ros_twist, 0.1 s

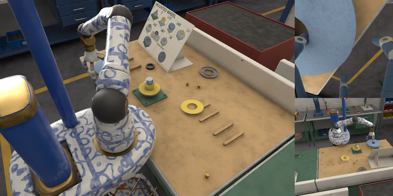R 180 537 38, 3 0 -100, -100 0 -3, 125, tips 0 -75 145, 59 34 147, -59 34 147. Base. Camera -72 -432 759, 38 61 -70, 85 -53 0

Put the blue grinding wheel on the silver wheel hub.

twist: {linear: {x: -0.051, y: 0.000, z: 0.006}, angular: {x: 0.00, y: 0.00, z: 0.00}}
gripper: {position: 0.108}
thumb: {thumb_x: 0.000, thumb_y: 0.013, thumb_z: -0.001}
index: {index_x: 0.000, index_y: 0.000, index_z: 0.000}
middle: {middle_x: 0.000, middle_y: 0.000, middle_z: 0.000}
cmd_vel: {linear: {x: 0.000, y: 0.000}, angular: {z: 0.00}}
